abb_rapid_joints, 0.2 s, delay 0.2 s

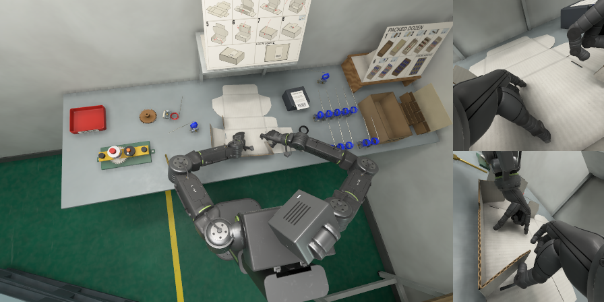R joints 52 59 -77 113 66 -30 9, 470 -128 60, 4 24 -97, 68 70 20, 27, tips 14 12 91, 13 67 91, 5 37 62, -8 34 55, -18 33 50. L joints 69 27 -104 98 25 -44 104, 507 -26 10, -4 -41 -91, -99 10 0, 63, tips 13 12 103, 13 -90 103, 6 -37 62, -9 -34 56, -18 -33 50. Torso joints 823. Base. Camera 142 246 1133, 27 -14 -95, -16 -98 9
T_ROB_R: MoveAbsJ [52.3,59.3,-77.3,112.6,66.1,-29.6,8.9], vmax, fine, tool0;
T_ROB_R: g_MoveTo 26.8;
T_ROB_R: Set_thumb [14.4,12.3,90.5];
T_ROB_R: Set_index [13.0,66.7,91.5];
T_ROB_R: Set_middle [5.1,36.7,62.5];
T_ROB_R: Set_ring [-8.3,33.9,55.2];
T_ROB_R: Set_little [-18.1,32.8,49.7];
T_ROB_L: MoveAbsJ [69.1,27.3,-104.1,98.2,24.7,-43.9,103.9], vmax, fine, tool0;
T_ROB_L: g_MoveTo 62.8;
T_ROB_L: Set_thumb [13.4,12.1,102.6];
T_ROB_L: Set_index [12.6,-89.7,103.5];
T_ROB_L: Set_middle [5.6,-36.8,61.8];
T_ROB_L: Set_ring [-8.6,-33.6,55.6];
T_ROB_L: Set_little [-18.1,-32.5,49.7];
Set_torso [822.9];
Set_base [0.0,0.0,0.0];

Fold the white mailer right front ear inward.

T_ROB_R: MoveAbsJ [47.3,54.4,-75.6,114.8,52.0,-32.2,20.1], vmax, fine, tool0;
T_ROB_R: g_MoveTo 27.4;
T_ROB_R: Set_thumb [13.4,11.8,91.0];
T_ROB_R: Set_index [12.8,66.7,91.4];
T_ROB_R: Set_middle [5.1,36.6,62.7];
T_ROB_R: Set_ring [-8.3,34.0,54.8];
T_ROB_R: Set_little [-17.7,32.6,49.2];
T_ROB_L: MoveAbsJ [68.0,26.8,-104.3,96.9,23.4,-43.3,104.2], vmax, fine, tool0;
T_ROB_L: g_MoveTo 48.3;
T_ROB_L: Set_thumb [5.4,-2.4,105.7];
T_ROB_L: Set_index [11.6,-87.7,104.5];
T_ROB_L: Set_middle [5.6,-36.8,61.1];
T_ROB_L: Set_ring [-8.7,-34.1,55.2];
T_ROB_L: Set_little [-17.8,-32.4,49.6];
Set_torso [822.1];
